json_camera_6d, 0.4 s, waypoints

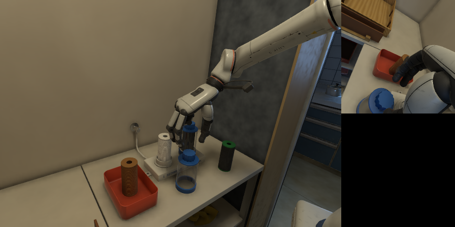R 70 90 659, -5 93 36, -94 7 -34, 62, tips 21 24 176, 33 107 178, 9 108 178, -14 57 94, -30 55 85. Base. Camera 1326, 6 -93 -37
{"arm": {"position": [0.070, 0.090, 0.659], "rotation": [0.343, 0.354, -0.870, -0.938, 0.075, -0.339], "gripper": 0.062, "thumb": [0.021, 0.024, 0.176], "index": [0.033, 0.107, 0.178], "middle": [0.009, 0.108, 0.178], "ring": [-0.014, 0.057, 0.094], "little": [-0.030, 0.055, 0.085]}, "base": [0.000, 0.000, 0.000]}

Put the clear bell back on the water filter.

{"arm": {"position": [0.068, 0.122, 0.671], "rotation": [0.342, 0.355, -0.870, -0.938, 0.075, -0.339], "gripper": 0.058, "thumb": [0.021, 0.028, 0.177], "index": [0.034, 0.106, 0.178], "middle": [0.009, 0.107, 0.178], "ring": [-0.014, 0.058, 0.093], "little": [-0.030, 0.056, 0.085]}, "base": [0.000, 0.000, 0.000]}
